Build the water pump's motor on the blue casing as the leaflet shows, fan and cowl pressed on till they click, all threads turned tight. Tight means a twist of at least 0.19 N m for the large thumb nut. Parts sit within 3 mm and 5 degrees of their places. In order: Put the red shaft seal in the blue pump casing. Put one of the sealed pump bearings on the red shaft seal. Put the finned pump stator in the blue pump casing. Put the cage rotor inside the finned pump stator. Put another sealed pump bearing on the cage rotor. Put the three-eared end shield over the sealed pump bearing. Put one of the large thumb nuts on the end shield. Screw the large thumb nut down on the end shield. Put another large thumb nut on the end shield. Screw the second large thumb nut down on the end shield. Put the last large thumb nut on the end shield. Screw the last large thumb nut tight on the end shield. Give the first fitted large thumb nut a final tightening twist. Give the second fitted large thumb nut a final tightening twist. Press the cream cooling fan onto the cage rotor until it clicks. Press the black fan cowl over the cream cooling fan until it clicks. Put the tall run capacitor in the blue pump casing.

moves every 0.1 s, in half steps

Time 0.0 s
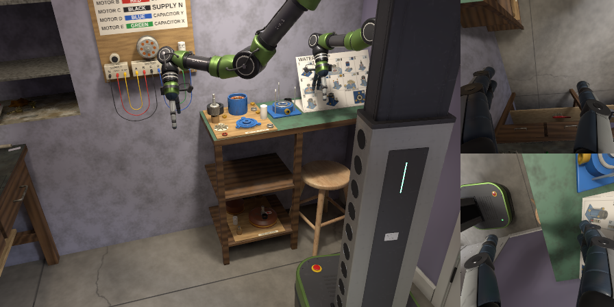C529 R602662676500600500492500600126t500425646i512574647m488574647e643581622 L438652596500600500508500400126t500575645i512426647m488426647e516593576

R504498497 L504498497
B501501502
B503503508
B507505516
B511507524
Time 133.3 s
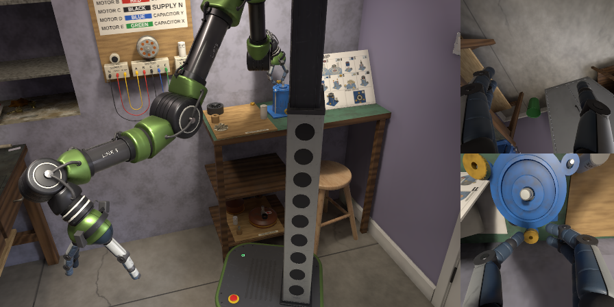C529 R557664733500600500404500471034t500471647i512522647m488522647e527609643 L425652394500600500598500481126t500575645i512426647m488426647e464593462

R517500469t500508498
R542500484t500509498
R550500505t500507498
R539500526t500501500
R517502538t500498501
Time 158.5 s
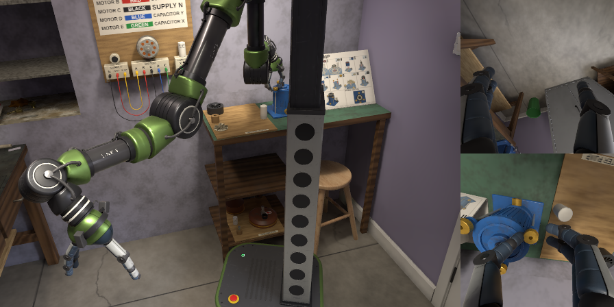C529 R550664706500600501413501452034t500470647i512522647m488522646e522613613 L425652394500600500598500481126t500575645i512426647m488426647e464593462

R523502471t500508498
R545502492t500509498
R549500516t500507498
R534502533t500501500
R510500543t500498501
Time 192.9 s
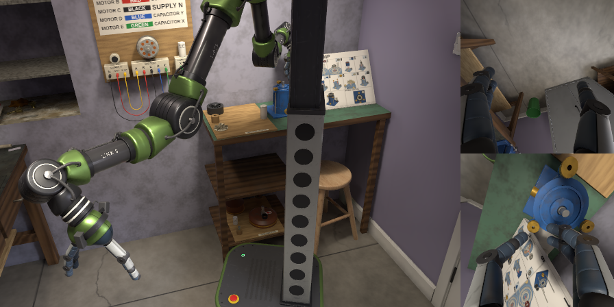C529 R577655717500600500422500562030t500476646i512523647m488523646e534607648 L425652394500600500598500481126t500575645i512426647m488426647e464593462

R478494524500454500500
R480496524500454500500
R480496524500454500500
R480498522500454500500
R480500522500454500500
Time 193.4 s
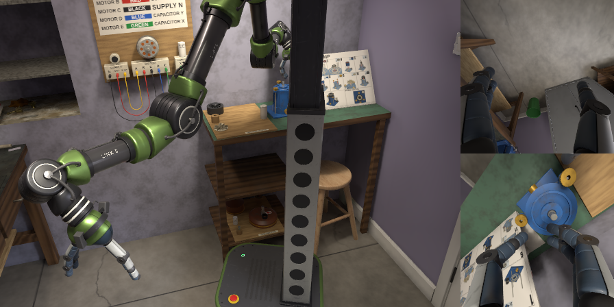C529 R572654722500600500406500534030t500476646i512523647m488523646e532608646 L425652394500600500598500481126t500575645i512426647m488426647e464593462

R478500522500452500500
R478500524502454500500
R480500524502454500500
R480502524502454500500
R480504524500454500500
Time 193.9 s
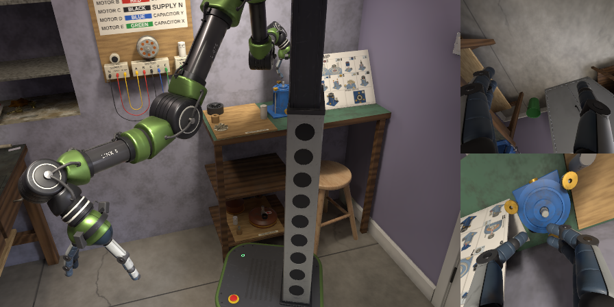C529 R568654727500600500400500501030t500476646i512523647m488523646e530609644 L425652394500600500598500481126t500575645i512426647m488426647e464593462

R480504522500454500500
R480506522500454500500
R480506522500452500500
R480508524500454500500
R480510524500454500500
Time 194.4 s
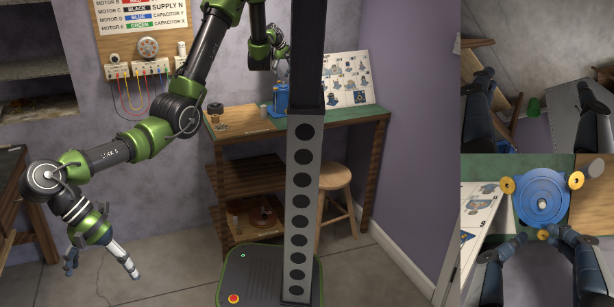C529 R563655732501600500405500469030t500476646i512523647m488523646e529609643 L425652394500600500598500481126t500575645i512426647m488426647e464593462

R483514521502460502500
R487516517502468502500
R490516512502478502500
hold
R498506502500494500500
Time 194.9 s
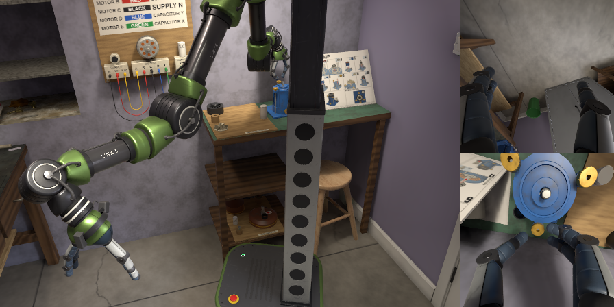C529 R560658735500600500414500449030t500476646i512523647m488523646e528610642 L425652394500600500598500481126t500575645i512426647m488426647e464593462

hold
hold
hold
R504510499
R504522499
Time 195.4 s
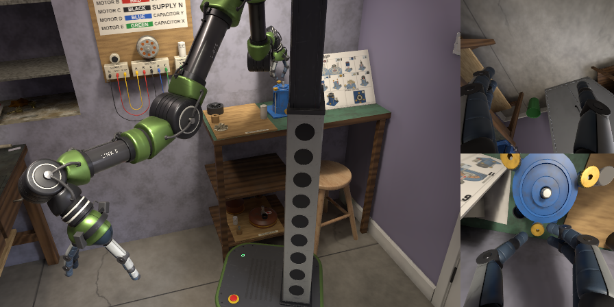C529 R560659735500600500414500448030t500476646i512523647m488523646e528610642 L425652394500600500598500481126t500575645i512426647m488426647e464593462

R504530499
R505530503
R511520514
R513510526
R506504535
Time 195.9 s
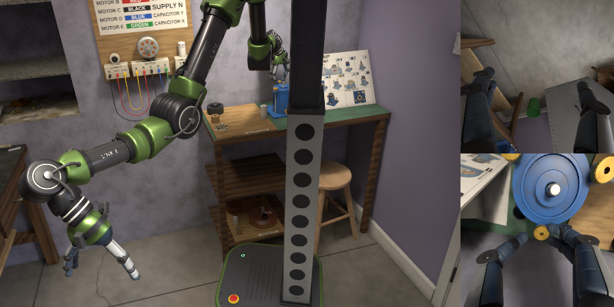C529 R561664737500600500414500448031t500476646i512526647m488523646e529609643 L425652394500600500598500481126t500575645i512426647m488426647e464593462

R494500536
R475500510i500494498
R464500482i500491498
R473500464i500491498
R491500463i500498500
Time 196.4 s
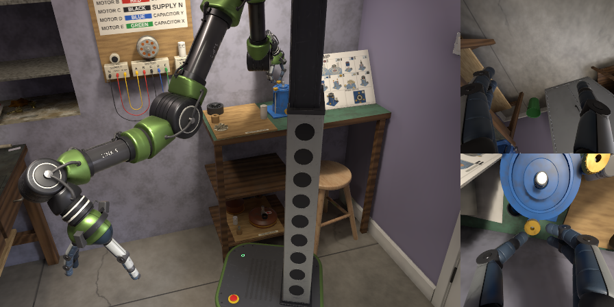C529 R556664736500600501414501448029t500476646i512521646m488523646e527609643 L425652394500600500598500481126t500575645i512426647m488426647e464593462

R508498466
R514502465t500502499i500502500
R516502463
R516502465t500507498i500501500
R533502482t500508498
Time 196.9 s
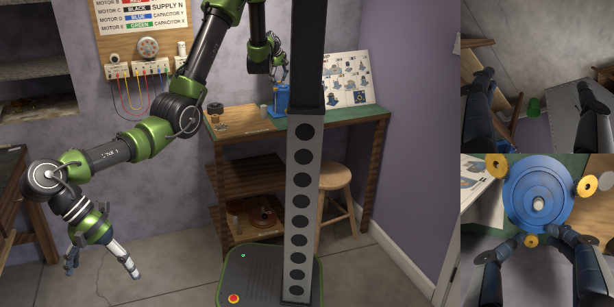C529 R559664730500600501414501448031t500474646i512522646m488523646e527611637 L425652394500600500598500481126t500575645i512426647m488426647e464593462

R550502505t500508498
R543502527t500503499
R521500539t500499500
R497502543t500497501
R484500546m500495499
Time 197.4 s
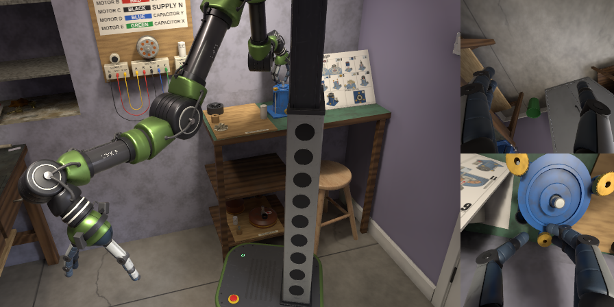C529 R563664735500600500415500448032t500477645i512522646m488530648e529610642 L425652394500600500598500481126t500575645i512426647m488426647e464593462

R480500546m500491499
R478500538m500490498
R484498511m500491499
R492500479i500491499m500497500
R498500468i500490498m500501500
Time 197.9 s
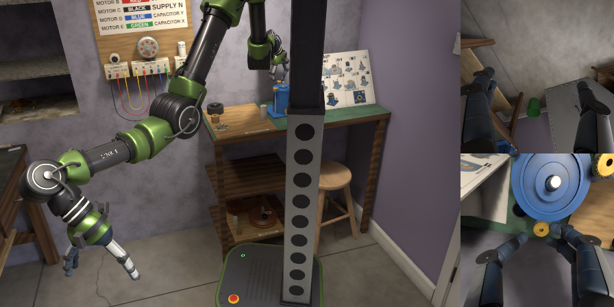C529 R560664737500600500414500448029t500476645i512525647m488520646e528609644 L425652394500600500598500481126t500575645i512426647m488426647e464593462

hold
Ri500498499
Ri500501500m500502500
Ri500502501
hold
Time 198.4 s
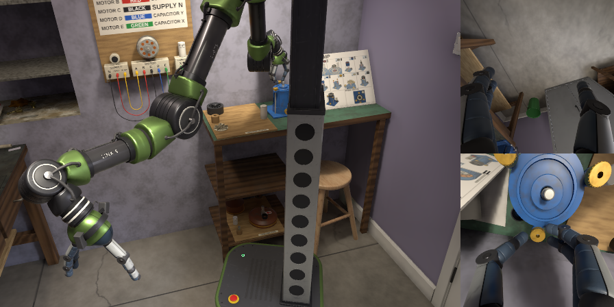C529 R560663735500600500414500448028t500476645i512521646m488522646e528610641 L425652394500600500598500481126t500575645i512426647m488426647e464593462

hold
Rt500504500i500496500m500497500
Rt500512500i500488500m500489500
Ri500489500
Rt500502499i500498499m500499500
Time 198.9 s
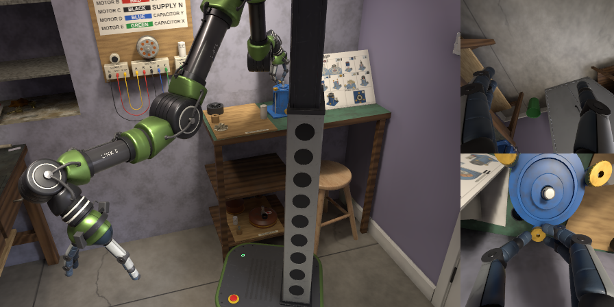C529 R560663735500600500414501448017t500482647i512516648m488517647e528610641 L425652394500600500598500481126t500575645i512426647m488426647e464593462

Rt500509495i500494496m500496497
Rt500518490i500487493m500488494
R502502500498504500500t500524487i500482492m500483492
R502500500498528500500t500522489i500484493
R500502498498556502500t500516493i500483493m500486494
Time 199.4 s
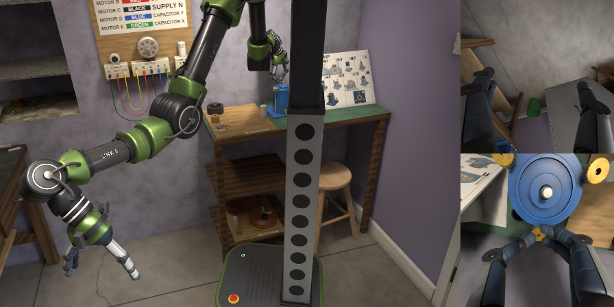C529 R560663735500600500411500455007t500490641i512513645m488514645e528609642 L425652394500600500598500481126t500575645i512426647m488426647e464593462

R502504498500576502500t500515494i500485494m500486495
R502504498500586500500t500516493i500484494
R502506500500590500500t500517492i500484493m500486494
R502506500498592500500m500485494
R502506500498592500500
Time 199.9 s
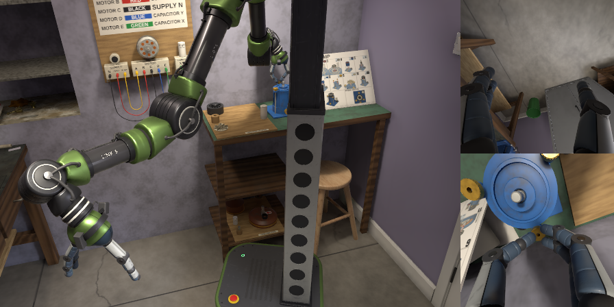C529 R560663735500600501401500512007t500489642i512513646m488513645e529606651 L425652394500600500598500481126t500575645i512426647m488426647e464593462

R502506500498588500500
R502506500498564500500
R502506500498538500500
hold
hold
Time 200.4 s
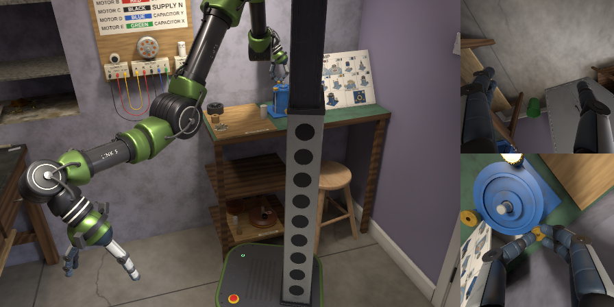C529 R560663735500600500410501544007t500489642i512513646m488514645e530603658 L425652394500600500598500481126t500575645i512426647m488426647e464593462

hold
hold
R502502502500500500500
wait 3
R502500502500500500500
hold
hold
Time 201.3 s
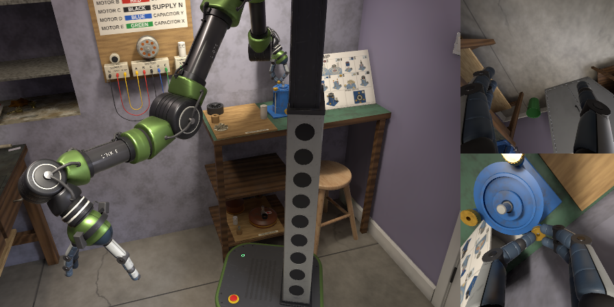C529 R560663735501600499410501543007t500489642i512513646m488514645e530603658 L425652394500600500598500481126t500575645i512426647m488426647e464593462

hold
R502500500500500500500
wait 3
Rm500485493
Rt500512495i500489495m500489496
Rt500499500i500499499m500500499
Rt500489503i500508501m500507501
Rt500487503i500510501m500509501
Rt500485504i500511502m500509502
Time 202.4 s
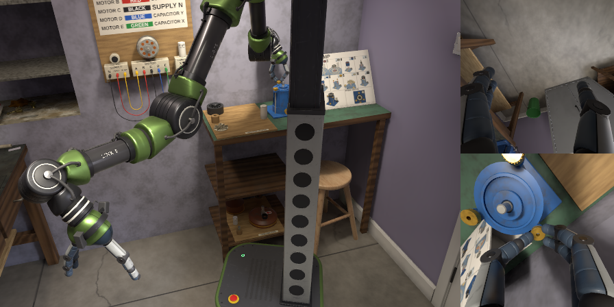C529 R560663735501600499410501543018t500482644i512518646m488518646e530603658 L425652394500600500598500481126t500575645i512426647m488426647e464593462

Rt500491502i500506501m500505501
Rt500498500i500502500
R502498502
R502480500500504502500
R498462498t500501500
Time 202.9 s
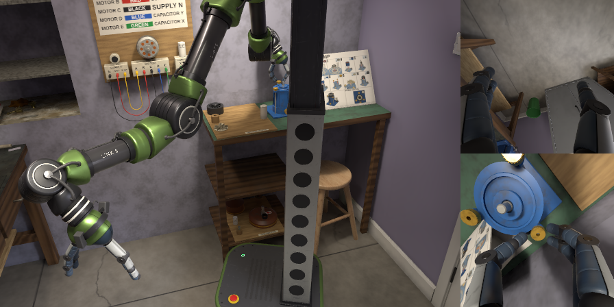C529 R560662735501600499410501543030t500476645i512523647m488523647e530603658 L425652394500600500598500481126t500575645i512426647m488426647e464593462

R474466478500496502500
R443488453500484502500
R419514431500474500500
R407528421500468500500
R402536418500466500500
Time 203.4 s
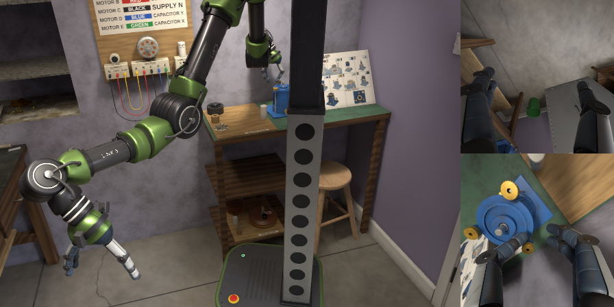C529 R548660726500600500406500534030t500476645i512523647m488523647e525608646 L425652394500600500598500481126t500575645i512426647m488426647e464593462

R402542416500466502500
R402544418500468502500
R402544418500468502500
R400544418500466500500
R400544418498466500500
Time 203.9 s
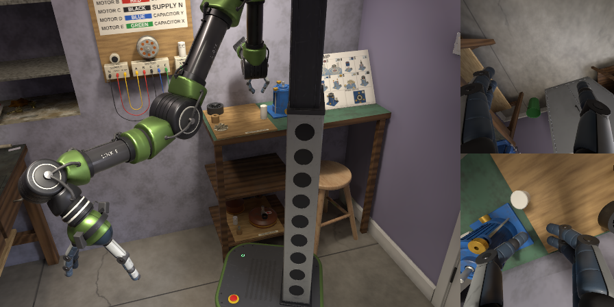C529 R528669709500600500401500511030t500476645i512523647m488523647e521613626 L425652394500600500598500481126t500575645i512426647m488426647e464593462

R400544418498466502500
R402544418498466502500
R402544418500466502500
R400542418500466502500
R400540418500468502500
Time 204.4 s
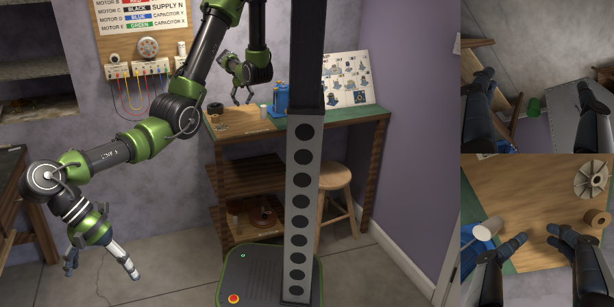C529 R507678692501600500401501486030t500476645i512523647m488523647e524613612 L425652394500600500598500481126t500575645i512426647m488426647e464593462

R400538418498468502500
R402536418498468502500
R405532421498468502500
R417524433498472502500
R436514448498478502500
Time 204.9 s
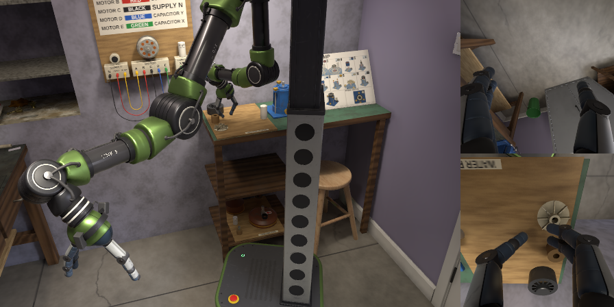C529 R487685676501600501407501464030t500476645i512523647m488523647e529613609 L425652394500600500598500481126t500575645i512426647m488426647e464593462

R460508469498486502500
hold
hold
R500500500
hold
hold
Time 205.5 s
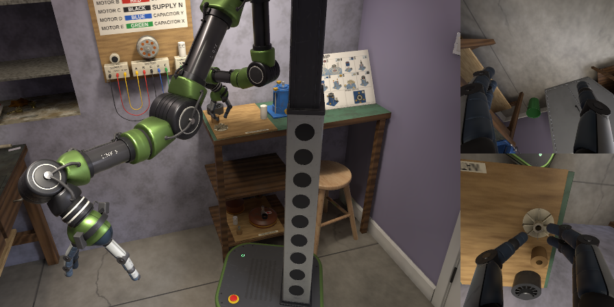C529 R481686672500600500409500459030t500476645i512523647m488523647e529613609 L425652394500600500598500481126t500575645i512426647m488426647e464593462

R500522502
R499542504
R499552504
R499548504
R500534502
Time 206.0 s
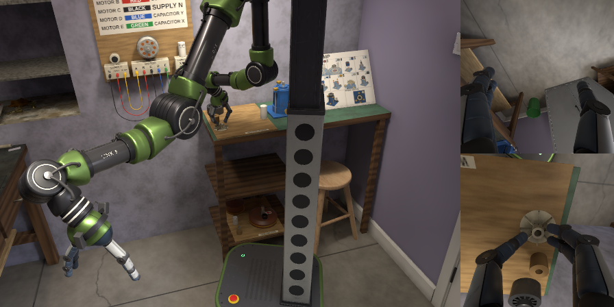C529 R481693672500600500409500459030t500476645i512523647m488523647e528613611 L425652394500600500598500481126t500575645i512426647m488426647e464593462

hold
hold
hold
R502500502
hold
Rt500508500i500492500m500491500
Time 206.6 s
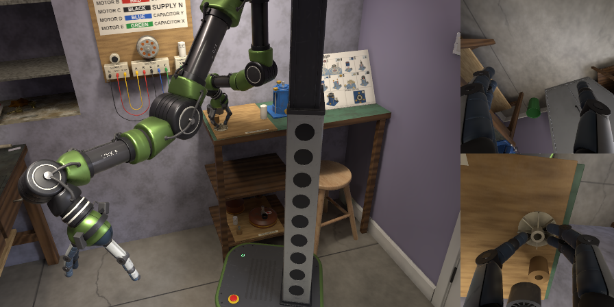C529 R481695672500600500409500459030t500476645i512523647m488523647e527613611 L425652394500600500598500481126t500575645i512426647m488426647e464593462

Rt500502500i500499500m500498500
Rt500505499i500496499m500495499
Rt500509497i500493498m500493498
Ri500492498
hold
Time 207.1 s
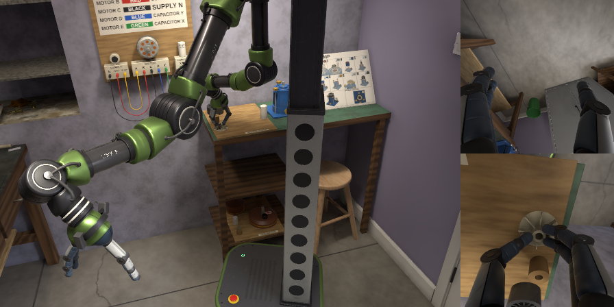C529 R481695672500600500409500459013t500485644i512515645m488515646e527613611 L425652394500600500598500481126t500575645i512426647m488426647e464593462

Rm500495498
Rt500505498i500496499
hold
hold
R509478506t500505499
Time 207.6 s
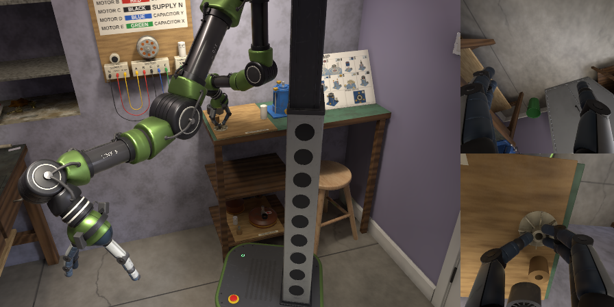C529 R481695672500600500409500459012t500485644i512515645m488515646e527613611 L425652394500600500598500481126t500575645i512426647m488426647e464593462

R521454513500502500500m500495499
R545434526
R568426539500504500500
R590428549500506500500
R599430556500506500500
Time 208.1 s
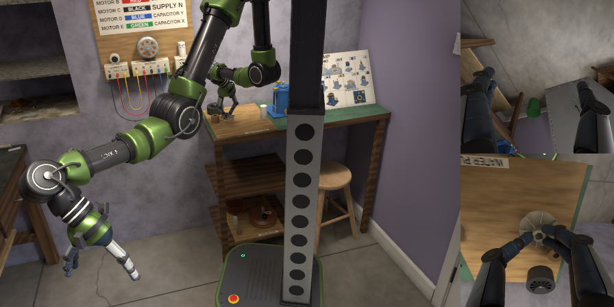C529 R492681679499600500408499461012t500485644i512515646m488515646e530613607 L425652394500600500598500481126t500575645i512426647m488426647e464593462

R604434559500506500500
R606438560500506498500
R607440562500506498500
R609442562500506498500
R609442564502506498500
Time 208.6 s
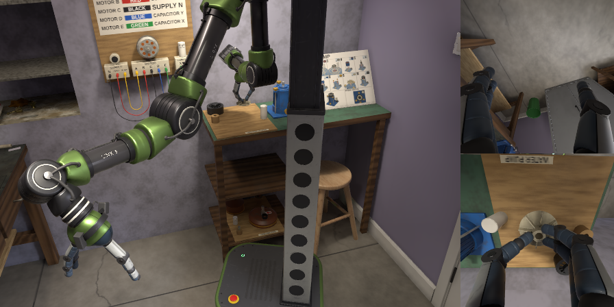C529 R513669691499600499406499465012t500485644i512515646m488515646e527613604 L425652394500600500598500481126t500575645i512426647m488426647e464593462

R609444564502508498500
R611448564
R611448566502506498500
R613450565500506498500
R613452565500508498500
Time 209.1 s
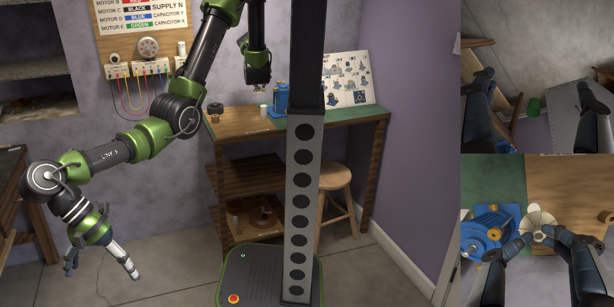C529 R535658703499600499405499470012t500485644i512515646m488515646e523613612 L425652394500600500598500481126t500575645i512426647m488426647e464593462

R613456565
R613458565500506500500
R613462565502506500500
R607470562502506498500
R588486551502506498500
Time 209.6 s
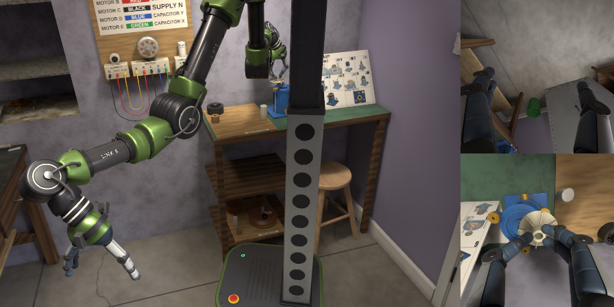C529 R557650716499600500403499474012t500485644i512515646m488515646e525613627 L425652394500600500598500481126t500575645i512426647m488426647e464593462

R567500537
R540506521
hold
R509502503
hold
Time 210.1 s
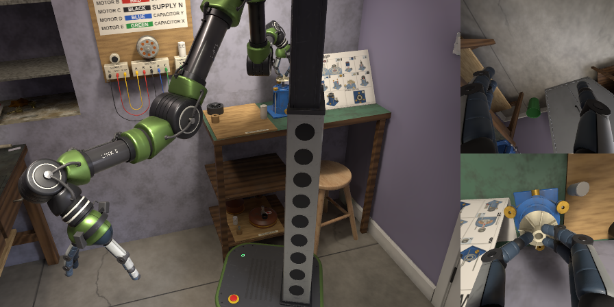C529 R564651720500600500403500475012t500485644i512515646m488515646e527612633 L425652394500600500598500481126t500575645i512426647m488426647e464593462

hold
hold
R502504502
R504508501
R504512501500500502500
R504514501
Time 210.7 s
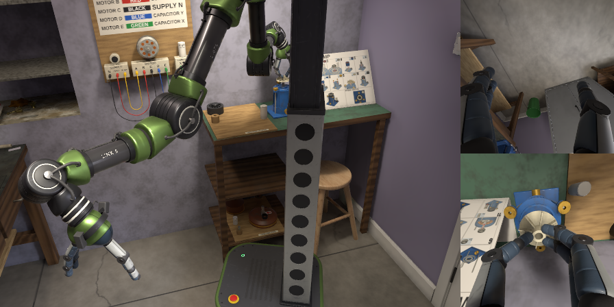C529 R564652720500600500403500475012t500485644i512515646m488515646e527612633 L425652394500600500598500481126t500575645i512426647m488426647e464593462

R504514501
R504514501
R504514501
R502516502
R502516502
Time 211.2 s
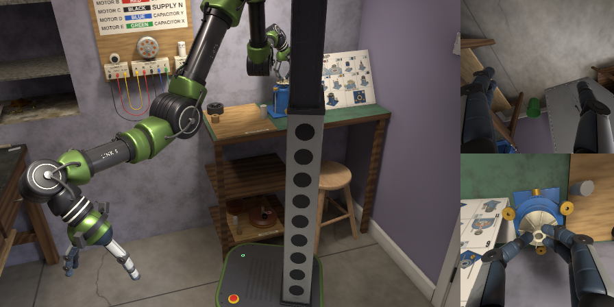C529 R564655720499600500403499475012t500485644i512515646m488515646e527612633 L425652394500600500598500481126t500575645i512426647m488426647e464593462

R502516500
R502514500
R502516500
R502516502
R502514502
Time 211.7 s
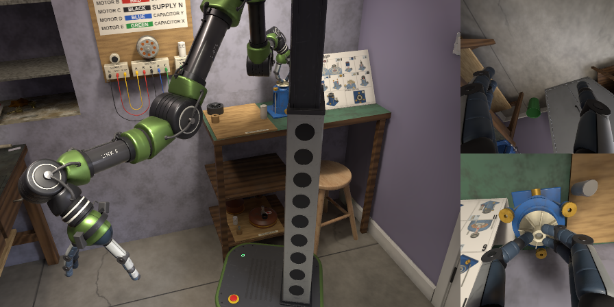C529 R564658720499600500403499475012t500485644i512515646m488515646e527612632 L425652394500600500598500481126t500575645i512426647m488426647e464593462

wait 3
R502504500t500506498i500496499m500494498
R502506500
R502510500498500502500
R502514502
R502516502
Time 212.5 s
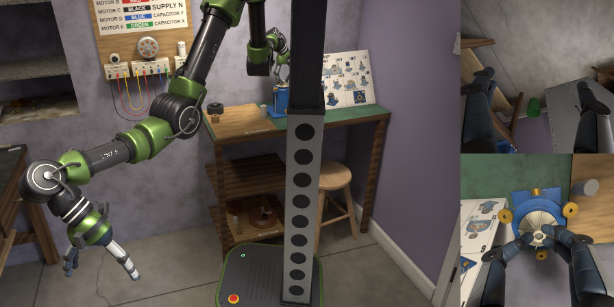C529 R564659720499600500403499475012t500486644i512515646m488515646e527612633 L425652394500600500598500481126t500575645i512426647m488426647e464593462

R502520500
R502522500
hold
R500522500
hold
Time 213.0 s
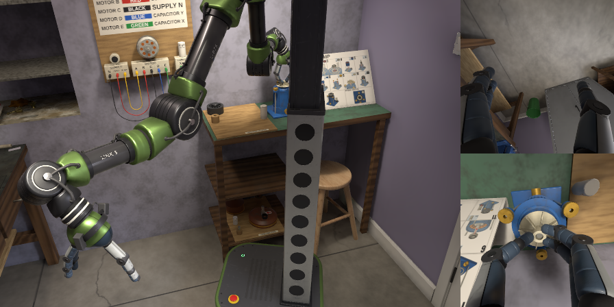C529 R565659720499600501403499475012t500486644i512515645m488515645e527612633 L425652393500600500598500481126t500575645i512426647m488426647e464593462

hold
R500522500
R500526500
R500528500
hold
hold
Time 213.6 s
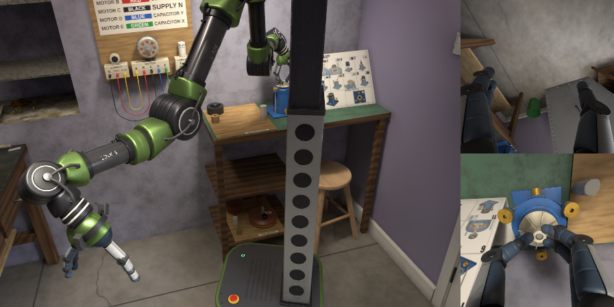C529 R565659720499600501403499475011t500486643i512514645m488515645e527612633 L424653393500600500598500481126t500575645i512426647m488426647e464593463

hold
R500514500
R500500498
R500492500
R502488500
R502488500
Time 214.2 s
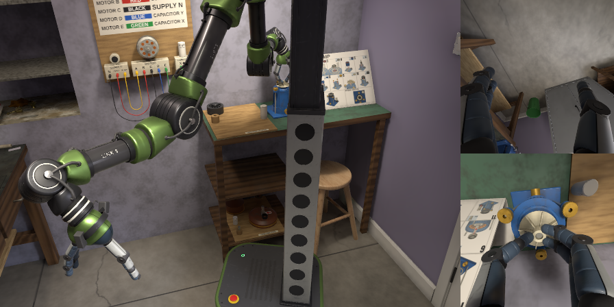C529 R564659720498600500403498475012t500486644i512515646m488515646e527612633 L425652394500600500598500481126t500575645i512426647m488426647e464593462

hold
Ri500495498
hold
Ri500495499
Rt500500501i500499500m500499500
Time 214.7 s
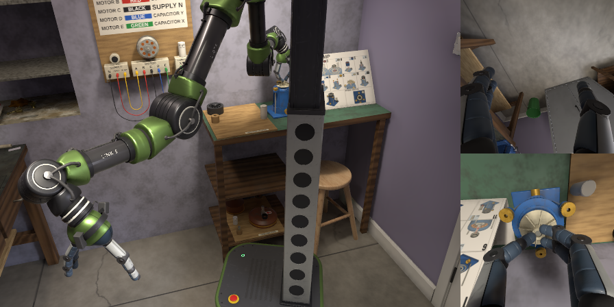C529 R564657720498600500403498475004t500490643i512511645m488512645e527612633 L425652394500600500598500481126t500575645i512426647m488426647e464593462

Rt500500501m500499500
R502502502
R502490502i500499500m500498500
R502476500t500501499i500498499m500497499
R502464502t500500499i500499500m500498500
R502462500t500503499i500497499m500497499
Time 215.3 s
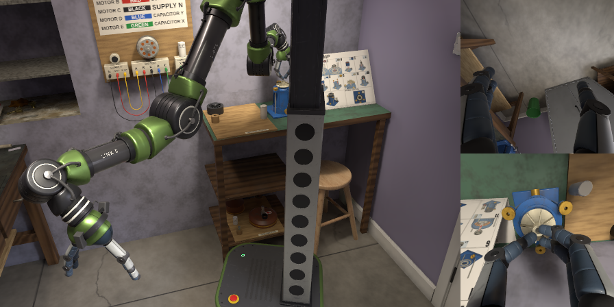C529 R564653720498600500403498475002t500491643i512511645m488510645e527612633 L425652394500600500598500481126t500575645i512426647m488426647e464593462

R502472502t500495503i500503502m500503502
Rt500496502m500502501
Rt500495503i500503502
Rt500498501i500500501
Rt500497500i500502500m500503500
R492494501500498500500t500489500i500510500m500512501
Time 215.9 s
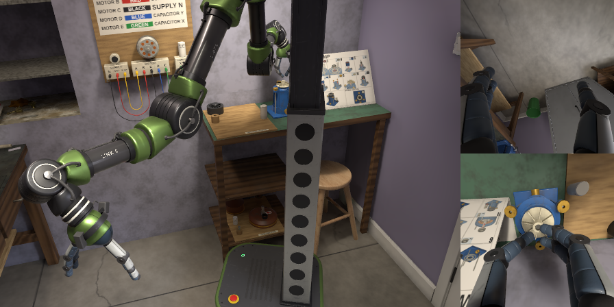C529 R564651720498600500403498475009t500486645i512513647m488512646e528611634 L425652394500600500598500481126t500575645i512426647m488426647e464593462

R478484502500494500500t500481500i500519500m500520501
R456488502502488502500t500475500i500525500m500526500
R437504501502484502500t500473500i500528500m500528500
R423518501502482502500t500472500i500529500m500529500
R419528502500480502500t500478500i500523500m500523500
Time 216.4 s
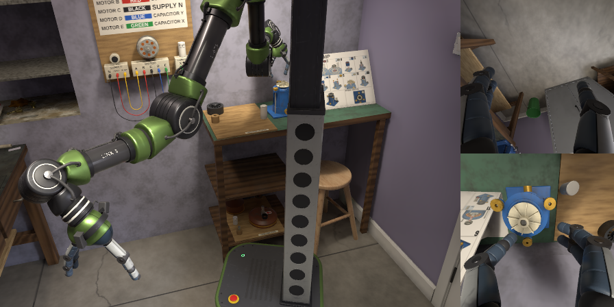C529 R555650720498600501405498468074t500454646i512544647m488545647e525612631 L425652394500600500598500481126t500575645i512426647m488426647e464593462

R419530504502480502500
R419532504502480502500
R419532504502480502500m500502499
R419532504502480502500
R419534504502478502500
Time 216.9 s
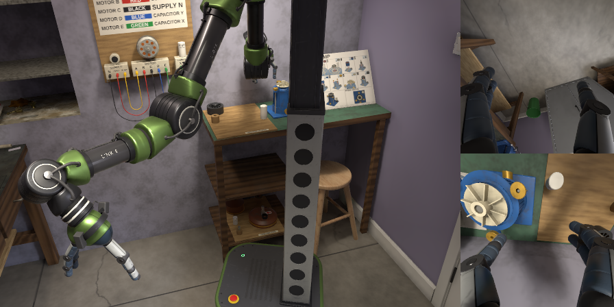C529 R538656721498600502411499454101t500440646i512558647m488558647e523613627 L425652394500600500598500481126t500575645i512426647m488426647e464593462

R418534504503478504500
R418532504503480504500
R418532504503480504500
R419532504502480502500
R419534504502480502500
